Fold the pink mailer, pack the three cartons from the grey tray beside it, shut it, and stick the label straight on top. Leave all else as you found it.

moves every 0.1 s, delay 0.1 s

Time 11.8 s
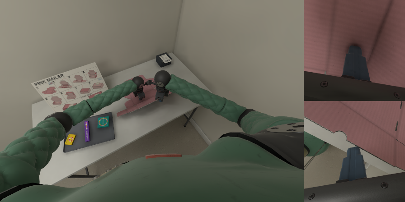C558 R514674363500600501530499595000e630641314 L476717391500600501548501413000e386640305

R512528472508511510500 L501506495
R513529472509512511500
R510528477509512511500
R507527480509512511500
R505524483509512511500
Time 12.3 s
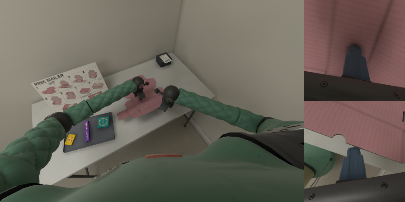C558 R519689351484597517550493586000e645641291 L476717391500600501548501412000e385640305

R506523482508512510500
R506521483508512510500
R506520484509512510500
R504519488509512510500e502510450
R503518492509512510500e496513449
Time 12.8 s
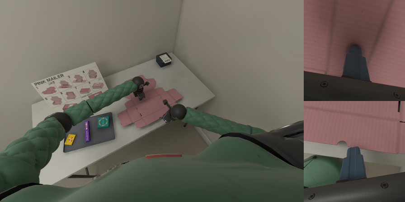C558 R523701342472589536569492572000e651643267 L476718391500600501548501412000e385640305

R502517495509512510500
R501516497509512510500
R501517498509513511500
R501517499508512510500
R498517502506509507500
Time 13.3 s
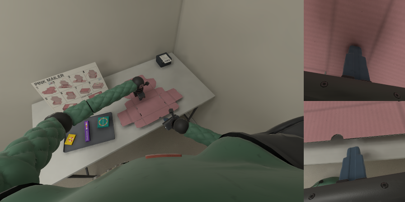C558 R524711341467576556585497553000e646649241 L476718391500600501548501412000e386640305

R495515508504506504500
R491510515
R490503518501501501500
R492499513
hold
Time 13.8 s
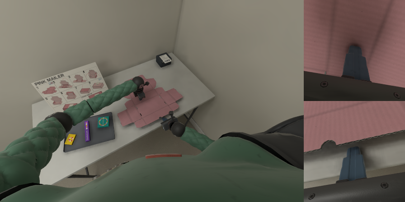C558 R521716348467571562588500547000e638655240 L476718391500600501548501412000e386640305

hold
hold
L501494498499501500500
L503483499498501499500
L514475495494501496500
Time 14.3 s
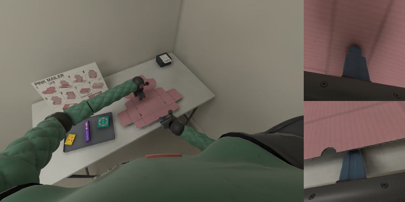C558 R520716348467571562588500547000e638655239 L477716391500600500548500412000e386639306

L525476485490501494500
L535483480489500494500
R500499499 L537491479489500494500
L539497479489500494500
L536501481491500495500
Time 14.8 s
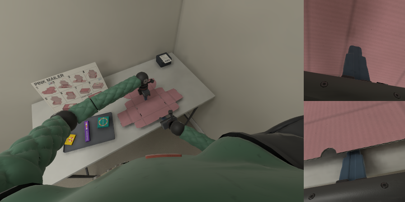C558 R520716348467571562588500547000e638655239 L492708383510598482546480414000e395642308

L529512486493500496500
L520520490495500497500e522507502
L509518494
L503510497
L499506499
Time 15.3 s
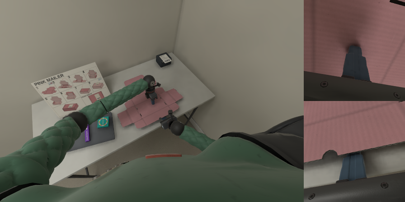C558 R520716348467571562588500547000e638655239 L503715377515595473545469416000e402645308

L499506499
L499508499
L499509499
L499510499
L499510499
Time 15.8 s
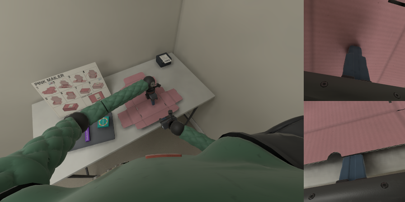C558 R520716348467571562588500547000e638655240 L503717378515595473545469416000e404646308

L499509498
hold
hold
L499508498
L499509498
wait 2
R498486504500499500500
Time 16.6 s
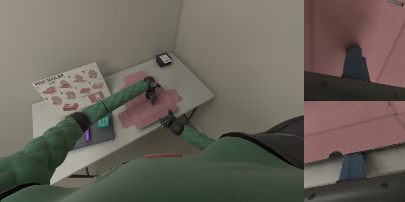C558 R520716349467571562588500547000e638655241 L503717379515595473545469416000e404646309

R496474510e506497520
R492473518e501501526
R488479523e493506527
R484486526e487510527
R483493528e483511527
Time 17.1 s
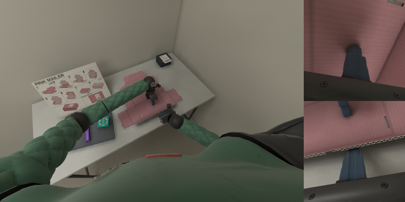C558 R516707358467571562588500548000e636657251 L503717379515595473545469416000e404646309

R483502528501500500500e481512525
R485509527
R488514520
R492515514
R495510507
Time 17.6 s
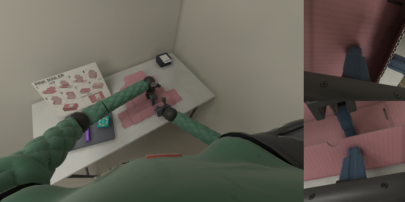C558 R510710369466571562588500548000e629662260 L503718379515595473545469416000e404646309

hold
R497507504
hold
hold
hold
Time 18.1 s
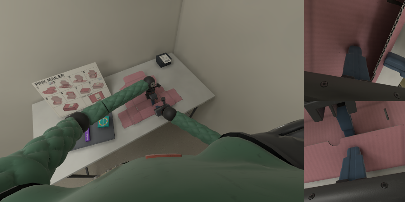C557 R510711370467571562588500548000e628662261 L503718379515595473545469416000e404646309

hold
hold
hold
hold
R506493489
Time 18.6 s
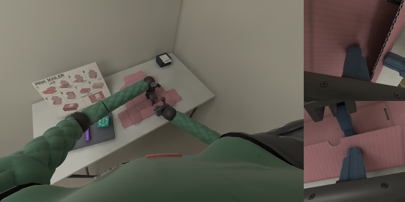C557 R510711370467571562588500548000e628662261 L503718379515595473545469416000e404646309

R514482474
R520482462
R522486458500499500500
R523484466500496498500
R522481480499493496500e537469511
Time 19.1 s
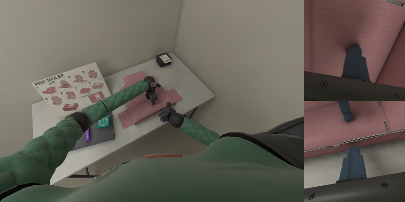C558 R520703353466571561587499550000e642653249 L503717379515595473545469416000e404646309

R522481497498489493500
R521485507498485491500
R521488512497483491500
R521488513497482490500 L498506498
R520489512497483490500 L497492501
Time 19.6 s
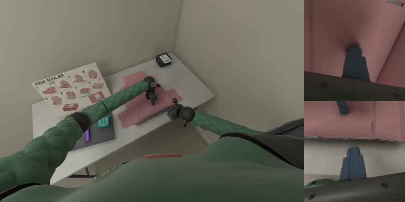C558 R531696356462579549570490571000e660632270 L503718378515595473545469416000e404646308

R520490511497483491500 L494475505501499500500
R520490511497483491500 L489463512502496501500
R520492511497483490500 L484463517504492503500
R519495511497483490500 L482471521505488505500
R518498513497484490500 L480479521506485506500
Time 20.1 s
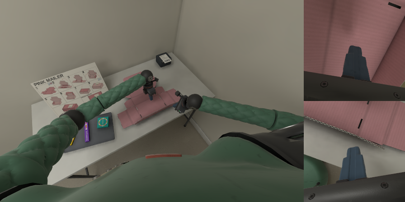C558 R541692361464587533543484589000e669612286 L497703385513597479555475420000e398641309

R516501515497484490500 L480484522506484506500
R514503518497484490500 L481486523506483506500
R513505520497483490500 L481487524505483506500
R512505521497483490500 L480487524505483505500e499491509
R511506520497483491500 L480489524505483505500
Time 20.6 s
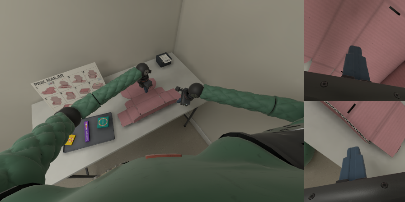C558 R549694371473595518511484598000e668607297 L487696397507599491579489439000e394638311

R510506522497483491500 L479489525505483505500
R509508523497483490500 L479490526504483505500
R508509523498484490500 L480491527504482504500
R505511526498483490500 L479494529503482503500
R503514528498483490500 L480496530502482502500
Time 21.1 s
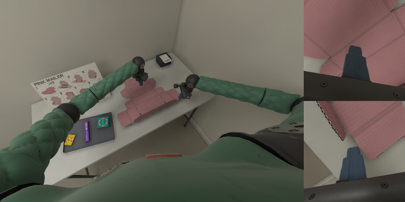C558 R554699384486599507478490597000e660610308 L477692412501600500595499467000e395634315

R498520531498485491500 L481498530501482501500
R495525532498486492500 L481500530500482500500
R493529531498487492500 L480500532500481500500
R493529526498489493500 L482500531501482500500e519488518
R495521516 L482500530501482500500
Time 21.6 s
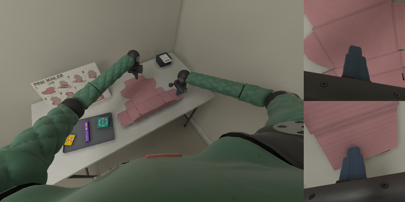C558 R553713400499600500454500589000e645620321 L467693429500600500600500500000e401631320

R499511506501498498500 L481501530501481500500
R501506498 L483500529501481500500
R500505497 L483502528500482500500
R499505498 L483503530500482500500
R499507499 L483505530501483500500
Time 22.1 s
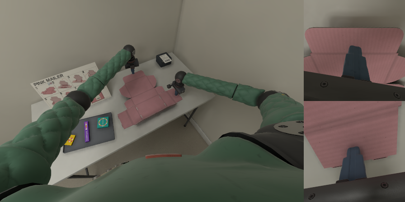C558 R552717402501600501452500588000e642622322 L458694446501600499594500534000e411624328

L486513523501486500500
L491521515501491500500
L496528506500495501500
L499528499
L501518497
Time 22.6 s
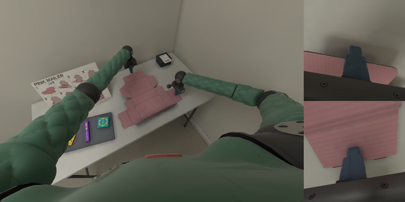C558 R552717402501600500452500588000e642622322 L454706454500600499588500548000e423620334

hold
hold
hold
L501498494
L502496490
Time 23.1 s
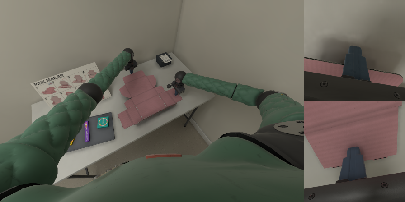C558 R552717402501600500452500588000e642622323 L455708453500600500588500548000e423621334

L503489489501499499500
L503480491e491499499
L506472490e490496501
L507467488e489498500
L510461483
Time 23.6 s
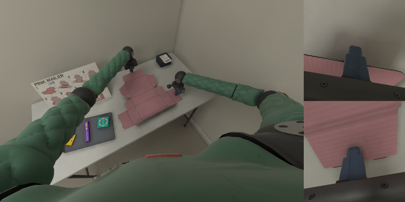C558 R553718402501600500452500588000e642622323 L456697449500600501587499549000e413624329

L513455478
L515454474
L517455471
L517459468
L519460466
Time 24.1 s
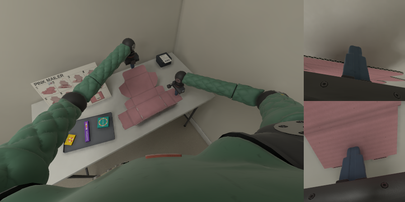C558 R553717403501600500452500588000e642622323 L464674436500600501587499549000e403627324

L520464463e492503495
L522467460
L522471458
L522474457e494501496
L524478456e483487503
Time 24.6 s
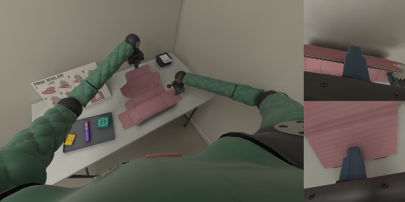C558 R552718403501600500452500588000e642622323 L475659416500600501587499549000e397631319

L524482454e476477508
L525487453e475471511
L525491452e483478508
L526495452e490485506
L526500451e495492504
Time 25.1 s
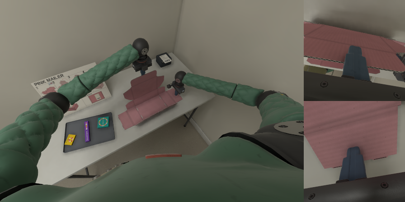C558 R553718403501600500452500588000e642622323 L488653392500600501587499549000e385620322

L526504452e502502500
L525508453e508513495
L524513455e507507498
L524518456e505501502
L523522458e508507499
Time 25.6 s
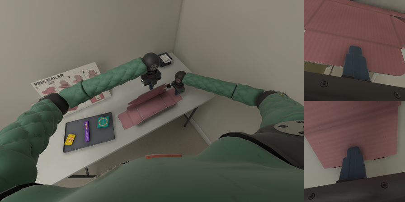C558 R552718403501600500452500588000e642622323 L501659368500600501587499549000e386622321

L522527458e512518492
L521530460
L519532465
L516534469
L514534473
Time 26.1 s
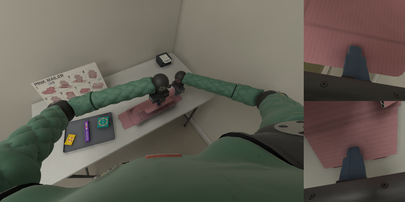C558 R552718403501600500452500588000e642622323 L512675348500600501587499549000e391633315

L512533478e510515490
L510533480e509513491
L506521488
L501508494
hold
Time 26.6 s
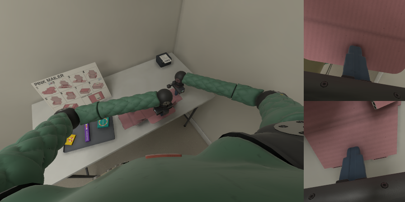C558 R552718403501600500452500588000e641622324 L516688341500600501587499549000e394639311

hold
L494480510
L488461522
L483453530
L482458531e491475519
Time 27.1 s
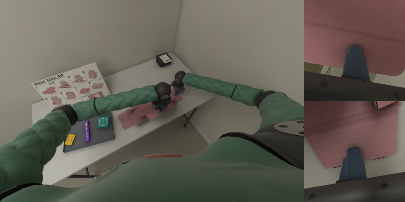C558 R552718403501600500452500588000e641622324 L512676349501600501587499549000e391634315

L480461534
L478464537
L476470540
L475474542
L474478544e492476513
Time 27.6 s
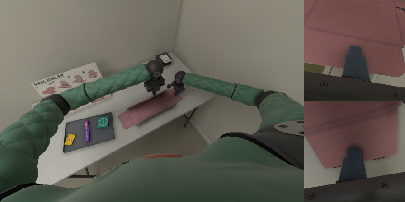C558 R552717403501600500452500588000e642622323 L501658369501600500587499549000e386621321

L473481545
L471480543
L468478540
L462477532
R499505499 L458479522501501500500
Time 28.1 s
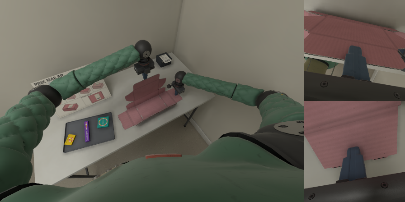C558 R552718403501600500452500588000e642622323 L485648391501600500587499549000e379611325

R496495499500500501500 L458487505504505497500e466489485
R490484498 L463496490508510493500e457497472
R477480490501500500500 L466500483511513491500
R465483480 L469500482512513491500
R458490475 L473500484511513491500
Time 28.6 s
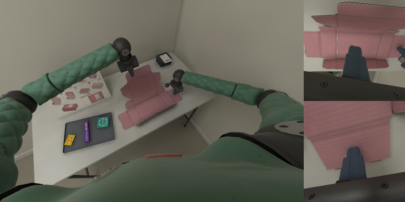C558 R544712398500600500452500587000e641622323 L467645387513598513593483532000e356608308

R458494475 L474502485511513491500
R459498476 L474503486511513491500
R460501478 L472505486511514491500
R461503478 L468512486510515492500
R464505479 L467521485510514493500e471498455
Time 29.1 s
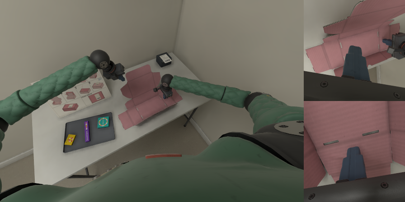C558 R523711387501600501452500588000e631630326 L452648381533591526594465503000e338609285

R464509479 L467531485510514493500
R468511481 L469538487509514494500
R481510487 L473543489508513495500
R493508495 L477547491507511495500
R500507499 L484549494505507494500
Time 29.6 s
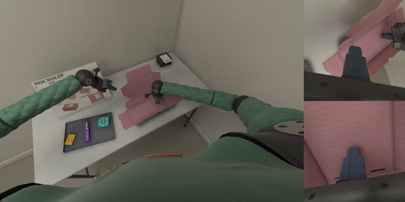C558 R511716380501600500452500588000e623637326 L438669375550582529586456475000e329610264

R500506499 L492550498502502493500
R501506499 L498547500498495492500e511520495
R501507500 L501540501493490491500
R501508500 L503533501491487491500
L504526503490485492500
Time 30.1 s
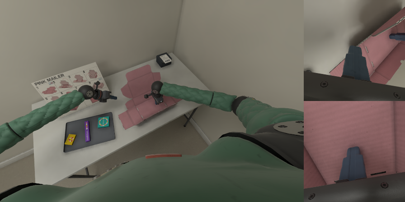C558 R510718381500600500452500588000e622638327 L435693376559575530581442486000e333620259

L505521503489485493500
L506519503489485494500
L506517503489485494500
L508515503489485494500
L509515503489484494500
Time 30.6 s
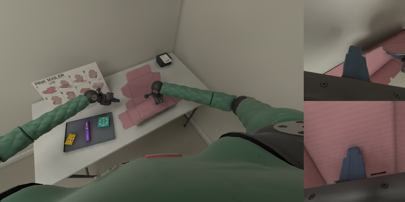C558 R510718381501600500452500588000e622638327 L438703378560574531572434520000e338628260

L508513503490486495500
L506508502494491497500
hold
hold
hold
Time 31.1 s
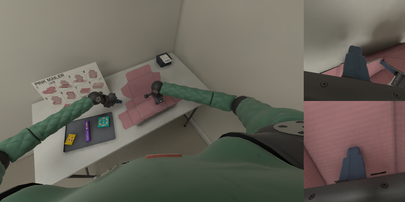C558 R510718381501600500452500588000e622638327 L440707379559574532565433536000e341632260

L500498500500500500500
L503500500
L513508498500499500500
L524515494e513512506
L527511486500499500500e511511502
L523503479500499501500
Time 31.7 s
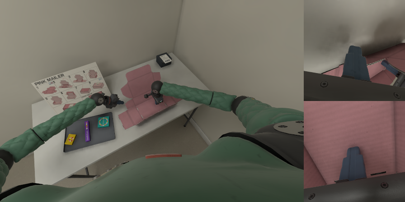C558 R510718381501600500452500588000e622638327 L446711378559574533564433537000e345635260

L522500476497500506500
L521499479494500510500
L519498487492500513500
L517500492491500515500
L516501496491500516500
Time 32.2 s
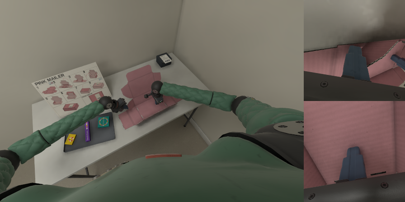C558 R510718381501600500452500588000e622638328 L456712368547584526573447542000e349638264

L516502497491500516500
L517501495491500516500
L519501492491500516500e524503535
L520501491491500515500
L522501492491500515500
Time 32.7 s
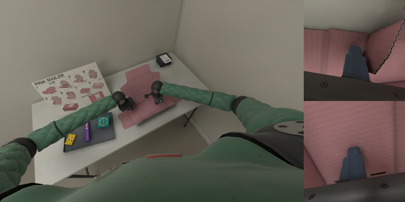C558 R510718381500600500452500588000e621638327 L464713365521597512584476548000e360640279

L523501500491500515500
L522500510492500514500
L519502517495500508500
L514505519
R500508499 L507506518
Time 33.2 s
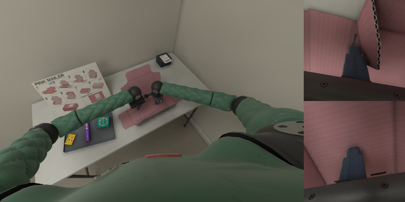C558 R510718380500600500452500588000e621638327 L475715368500600500587500550000e376642294

L503504517
L500501511
L499499501e501497505
L494494484
L488490469
